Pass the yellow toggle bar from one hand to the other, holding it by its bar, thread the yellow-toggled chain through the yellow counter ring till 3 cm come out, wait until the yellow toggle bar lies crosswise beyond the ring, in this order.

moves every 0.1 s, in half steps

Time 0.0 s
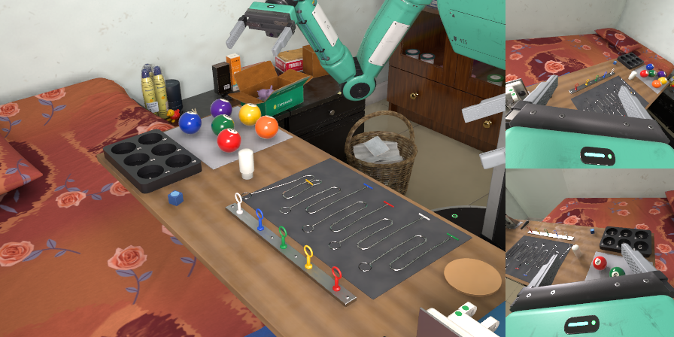C531 R493613569454541422414499551110e564665643 L571601432407535512510494599110e677653446

R502498501500500500460 L501498503500500500460
R507508492504496499460 L492508510499504497460
R515522475509488499460 L477522526494512494460
R521540456515478499460 L459538541491520489460
R527552444520472498460 L444552553489524484460
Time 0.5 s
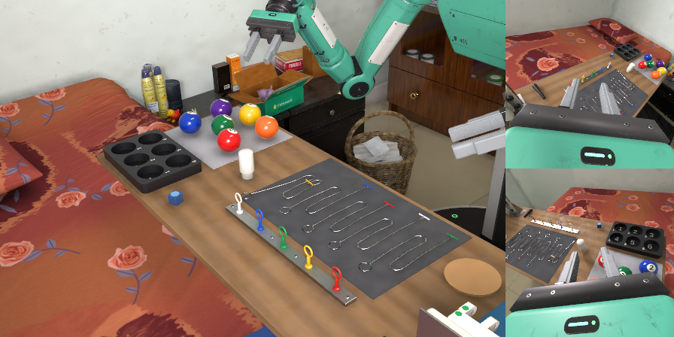C531 R497619563463548421409496540029e563664643 L564607438411542519520497598026e675652445

R533558439522470497475e481492494 L440558560487528481477e454492487
R534558437522468497500e477492486 L439560562487530481500e444492490
R534558436522468497500e474492483 L439558562489530482500e439492492
R535560438524468497500e471490480 L439560562487528481500e437490494
R535560440524468497500e469490473 L440558560487528483500e433490499
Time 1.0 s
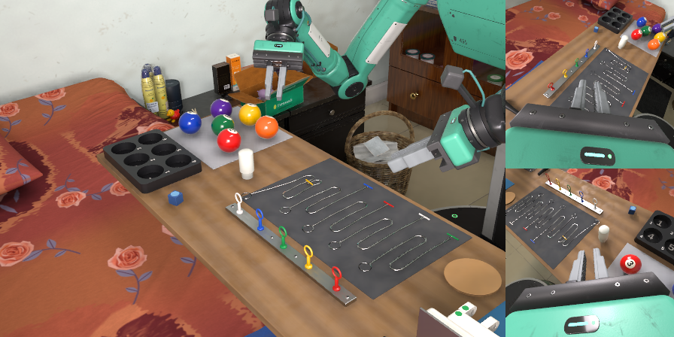C531 R505635546487565426401493511014e557662640 L547623454427559535545502589014e661649442

R533558439522468497500 L442558561487530483500e428490501
R533556439522468497500 L442558561487530481500e424488506
R533558439522470497500 L441558558487528481500e421486509
R532558441524470497500 L441558558489528482500e420486513
R534556442522468497500 L442558559489530482500e418484519
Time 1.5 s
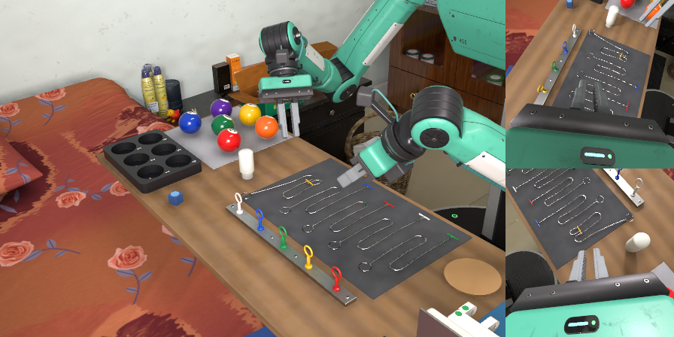C531 R513650531506579439401496484014e549659630 L532638468447573544566502575014e641646444

R529546451520472496500 L452548549488526485500e426484520
R520534465515480499500 L465534537491518489500
R513518479509488499500 L480518521496510494500
R507506492 L493506508
L501500503498500499500
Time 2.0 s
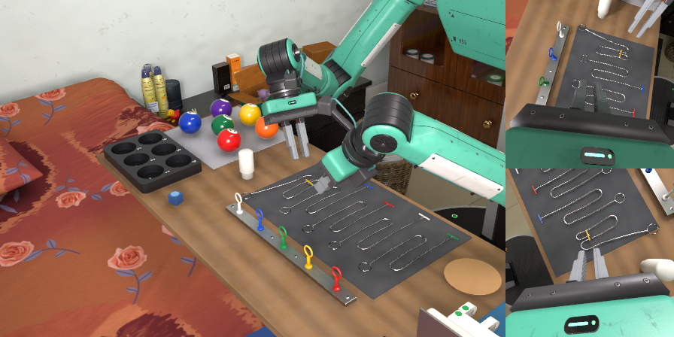C531 R518658522517585450405500468014e545657621 L524646476461580546576500565014e629643447

hold
hold
hold
hold
R503496503 L502496501
hold
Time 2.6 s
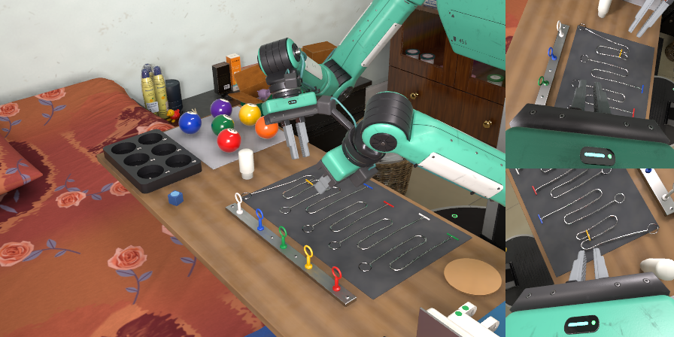C531 R518658523517585450405500468014e545657621 L524646476461580546576500565014e629643447

hold
hold
R506514483496490501495
R512528464494482500500
R515534456494478498500
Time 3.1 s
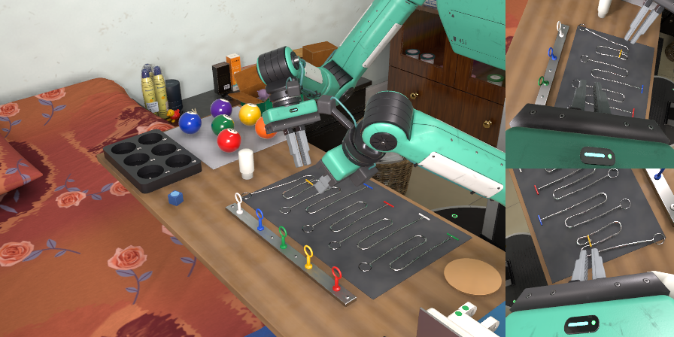C531 R519662518522583449408500460008e545657620 L524646476461580546576500565014e629643447

R513532460494478498500
R508524477496486499500
R504516493
R502512501
R502510501
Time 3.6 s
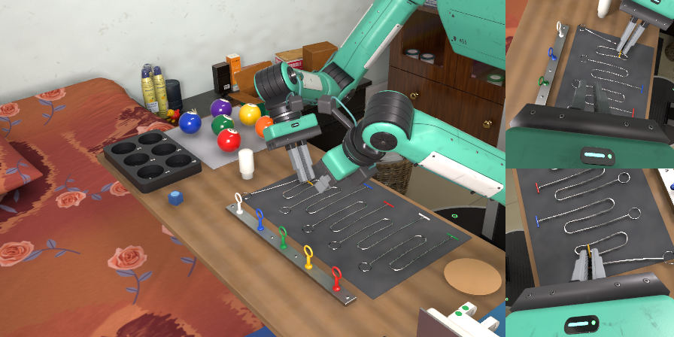C531 R521667513527582449412499453008e546657617 L524646476461580546576500565014e629643447

R501512503500500500500
hold
hold
hold
R502506501e504504493
R502502501502500501492
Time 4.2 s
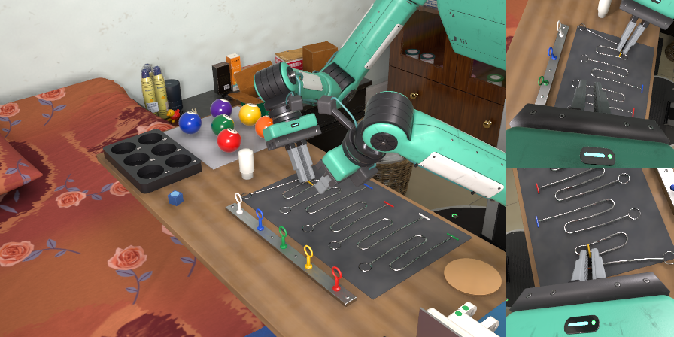C531 R521667513527582449412500453008e546658617 L524646476461580546576500565014e629643447

hold
hold
hold
R502496501
R499476497500498500500 L498500506
R496450488498496499500 L494500511
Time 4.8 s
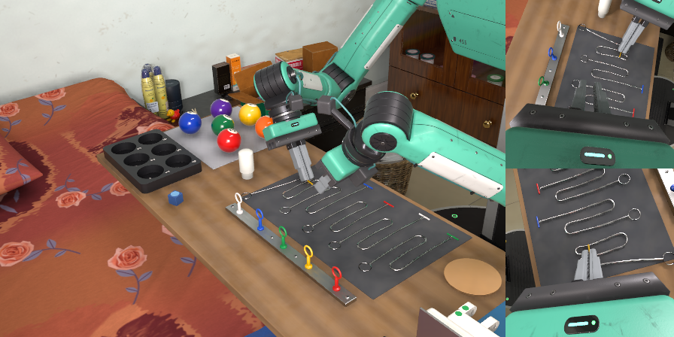C531 R521665513527582449412500452002e545657616 L524646477461580546576500565014e628643447

R485436461495490496500 L491500516
R475438437490484492500e465462423 L488500517
R468444420488480492500e465454408 L486502516
R468450420487478494500e467450411 L488502517
R475460435489482494500 L491500514
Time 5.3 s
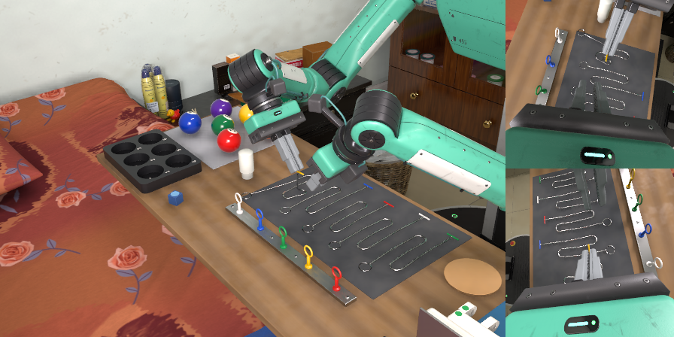C531 R514650497540576448420500439002e536647597 L520647481461580546576500565014e625643449

R483472456493490496500 L494498511
R492486478496496499500 L498498506
hold
hold
hold
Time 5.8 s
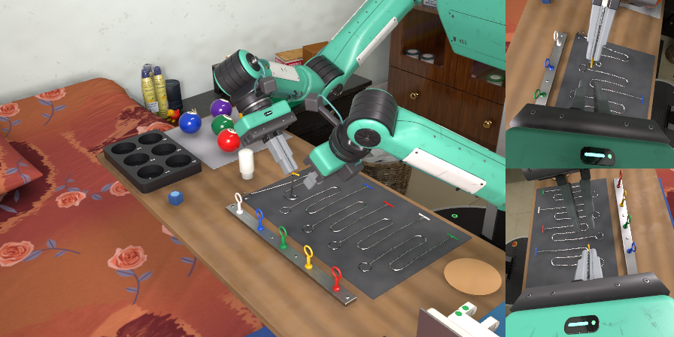C531 R512647491544573448424500435002e534642591 L519647482461580546576500565014e624643450

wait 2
L501498503
hold
R503496499
R518494485
R533494471
R530494474
R515494486
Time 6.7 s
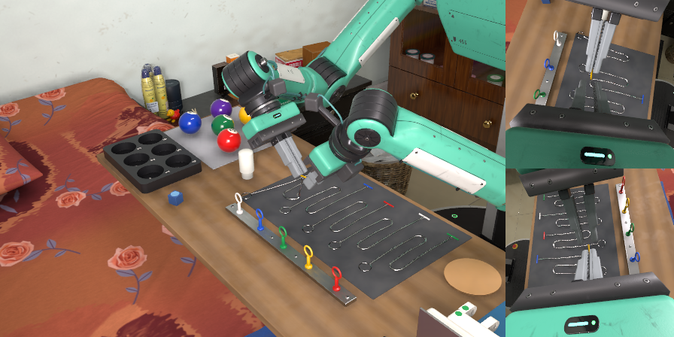C531 R516646486544573448424500435002e535643588 L519647482461580546576500565014e624643450

R506496496
hold
hold
L502498501500500500486
hold
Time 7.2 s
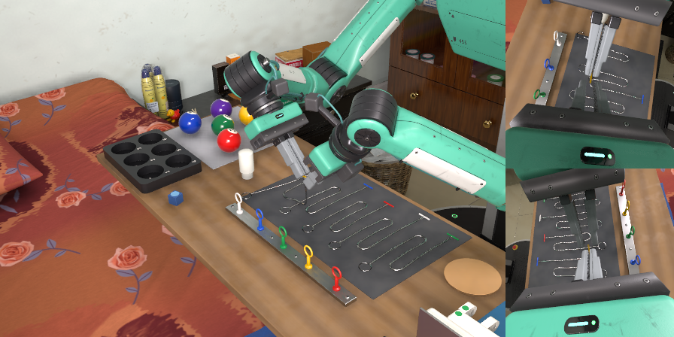C531 R517646485544573448424500436002e536642588 L519647482461580546576500565006e624643450

hold
hold
R499498502500500500512
hold
hold
